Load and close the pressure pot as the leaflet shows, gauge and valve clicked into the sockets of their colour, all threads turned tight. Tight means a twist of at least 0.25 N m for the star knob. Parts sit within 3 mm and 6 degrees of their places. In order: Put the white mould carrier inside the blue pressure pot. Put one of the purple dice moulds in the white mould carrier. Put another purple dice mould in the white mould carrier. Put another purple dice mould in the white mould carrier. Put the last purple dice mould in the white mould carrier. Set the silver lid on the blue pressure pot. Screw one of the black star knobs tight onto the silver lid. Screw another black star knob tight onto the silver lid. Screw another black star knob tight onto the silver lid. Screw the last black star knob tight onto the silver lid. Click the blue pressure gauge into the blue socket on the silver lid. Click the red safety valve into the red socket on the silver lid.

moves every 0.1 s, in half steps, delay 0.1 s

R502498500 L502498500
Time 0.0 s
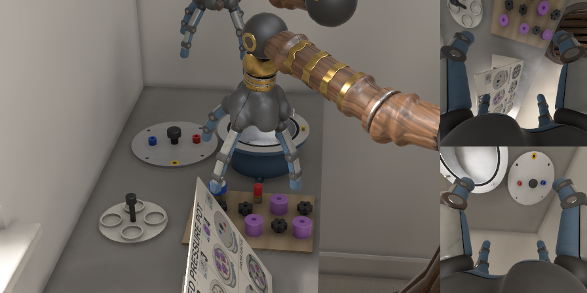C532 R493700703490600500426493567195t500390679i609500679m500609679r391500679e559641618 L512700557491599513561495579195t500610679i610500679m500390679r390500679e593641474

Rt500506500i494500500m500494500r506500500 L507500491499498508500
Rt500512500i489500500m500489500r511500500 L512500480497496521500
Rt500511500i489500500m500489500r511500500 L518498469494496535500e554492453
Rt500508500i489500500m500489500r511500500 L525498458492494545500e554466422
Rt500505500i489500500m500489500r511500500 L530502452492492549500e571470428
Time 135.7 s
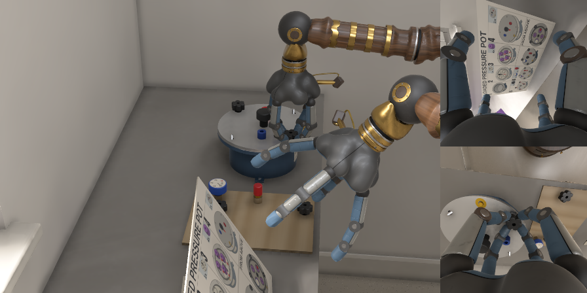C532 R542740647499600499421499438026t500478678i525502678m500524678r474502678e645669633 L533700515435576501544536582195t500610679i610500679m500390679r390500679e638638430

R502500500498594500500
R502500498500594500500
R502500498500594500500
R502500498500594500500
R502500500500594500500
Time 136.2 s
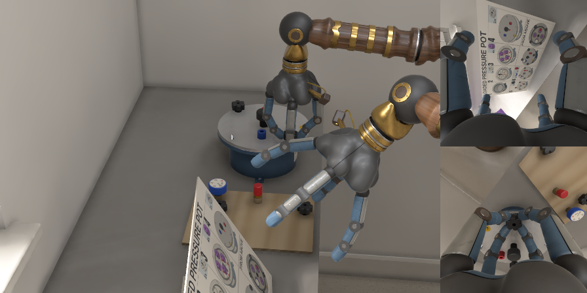C532 R542740647499600500403499523026t500479678i525502678m500525678r474502678e646669631 L533700515435576501544536582195t500610679i610500679m500390679r390500679e638638430

R500500500500592500500m500482491r520501490
R500500500500592500500
R500500500498594502500m500481490r521501490
R500500500498594502500
R500500500500594500500
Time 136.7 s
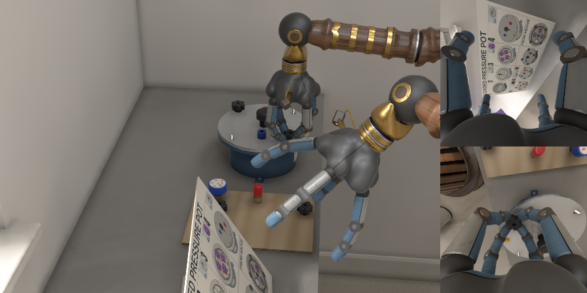C532 R541740647499600501457499590026t500479678i525502678m500525678r474502678e645669630 L533700515435576501544536582195t500610679i610500679m500390679r390500679e638638430

R500500500500594500500
R500500502500594500500m500482491
R500500502500594500500m500481490
R500500502500594502500
R500500502500592502500
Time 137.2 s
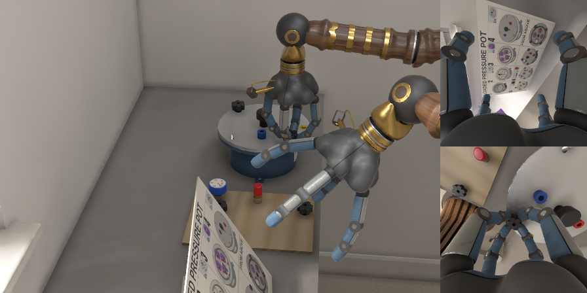C532 R541740647500600502552498585026t500479678i525502678m500525678r474502679e644670628 L533700515435576501544536582195t500610679i610500679m500390679r390500679e638638430

R500500502498592500500
R500500502498594500500
R502500502500592500500
R502500502502584500500
R502500502500552500500
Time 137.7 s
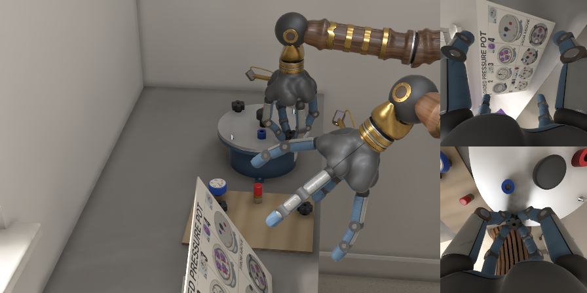C532 R541740647501600501597499523026t500479678i525502678m500525678r474502679e643670628 L533700515435576501544536582195t500610679i610500679m500390679r390500679e638638430

R502500502500518502500
hold
R502500502500500500500i476501487m499481490r520500489
Rt500509496i482501491m499485493r516500493
Rt500503499i494500497m500495498r506500498
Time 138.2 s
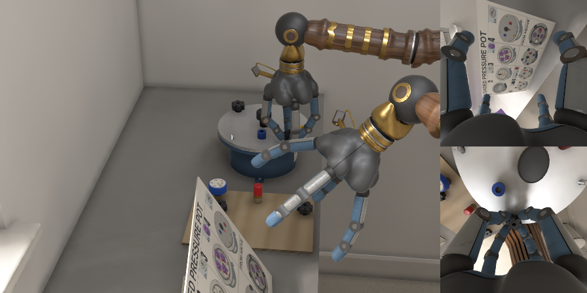C532 R541740647501600501600499508027t500478678i525502678m500525678r474502679e643670627 L533700515435576501544536582195t500610679i610500679m500390679r390500679e638638430

R502500500500498500500t500499500i501500500m501500500r500501500
R502500500500496500500i501500500m500501500r499500500
R502502502500492500500t500498500i501500500m500502500r498500500
R502502502500478500500t500498499i502500499m500502499r498500499
R502500500500460500500t500494499i504499499m500505499r496500499
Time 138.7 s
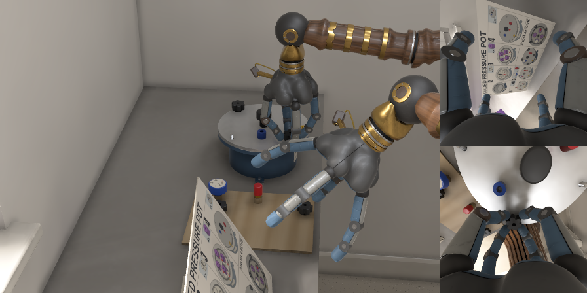C532 R541740647501600501599499513031t500476679i528502679m500527679r471502679e643670627 L533700515435576501544536582195t500610679i610500679m500390679r390500679e638638430

R502498500500436500500t500493500i504499500m501505500r496499500
R504498499500416500500i502499501m500504501r498499501
R504500501500408500500t500498501m500500501
R502500502500406500500r501499500
R502498500500406500500i499499500m500499500
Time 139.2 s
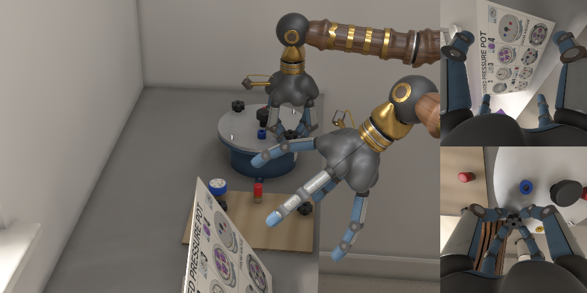C532 R541740647501600501567498575043t500469679i531501679m500531679r468501679e643670628 L533700515435576501544536582195t500610679i610500679m500390679r390500679e638638430

R502498502500406500500
R502500502500406500500
R502500502500406500500
R502500502500408500500
R502498502498408500500
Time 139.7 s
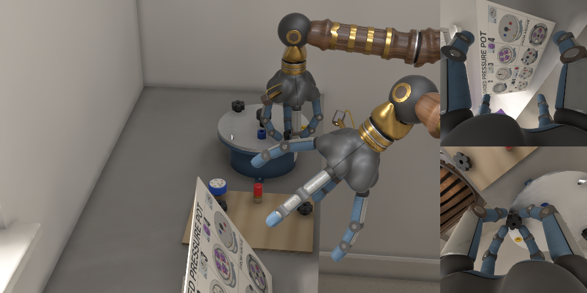C532 R541740647499600502483498598042t500469679i530500679m500531679r469500679e645669629 L533700515435576501544536582195t500610679i610500679m500390679r390500679e638638430

R502498500498406500500
R500500500500406500500e500500512
R500500502500408500500
R502500502500408500500
R502498502500406500500
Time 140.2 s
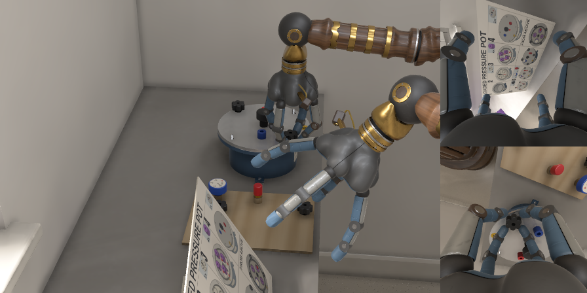C532 R541740647499600500409499541042t500469679i530500679m500531679r469500679e645669631 L533700515435576501544536582195t500610679i610500679m500390679r390500679e638638430

R502498500500406500500
R502500502500408500500
R502500500500406500500
R500498500500406500500
R500498502500408500500
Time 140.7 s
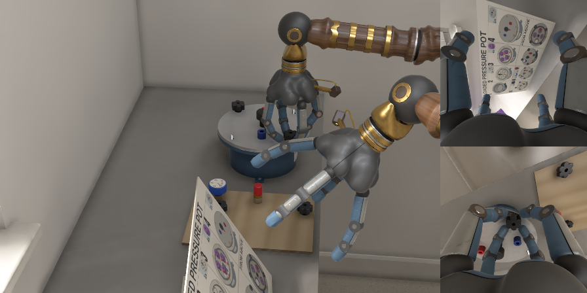C532 R541740647499600499408499461042t500469679i530500679m500531679r469500679e645669632 L533700515435576501544536582195t500610679i610500679m500390679r390500679e638638430

R502500502500408502500
R502500502500406502500
R502500500500406500500
R502498500502408500500
R500498500502406500500
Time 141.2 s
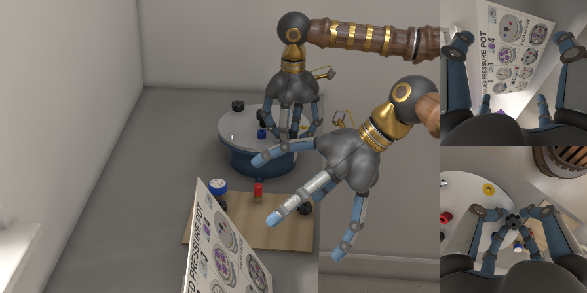C532 R541740647500600499481499402042t500469679i530500679m500531679r469500679e644669633 L533700515435576501544536582195t500610679i610500679m500390679r390500679e638638430

R500498502500406500500
R502500502500406500500
R502500500500404500500
R502498500500404500500
R502498500500404500500
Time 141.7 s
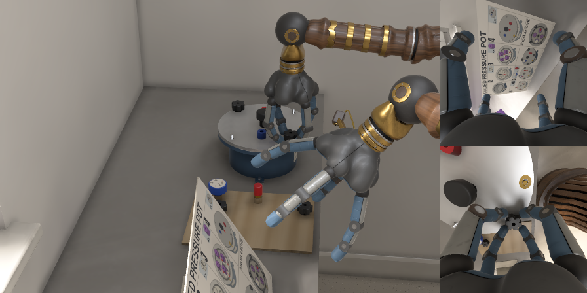C532 R541740647501600499559499419042t500469679i530500679m500531679r469500679e644669634 L533700515435576501544536582195t500610679i610500679m500390679r390500679e638638430

R502500502500408500500
R502500502500438500500
R502498502500474502500
hold
R502500500500500500500
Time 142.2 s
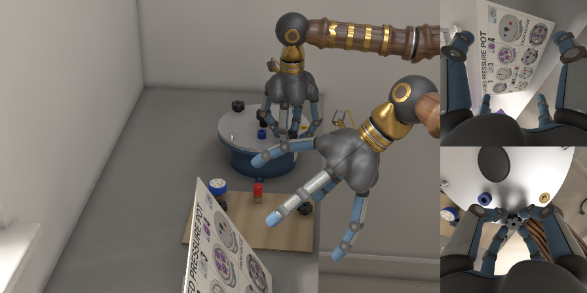C532 R541740647501600500593499463042t500469679i530500679m500531679r469500679e644669635 L533700515435576501544536582195t500610679i610500679m500390679r390500679e638638430

hold
hold
Rt500503500i497500500m500497500r503500500
R502498502500502500500t500505500i495500500m500495500r505500500
R502498502500506500500t500505500i495500500m500495500r505500500
R502498502500510500500t500506500i494500500m500495500r506500500
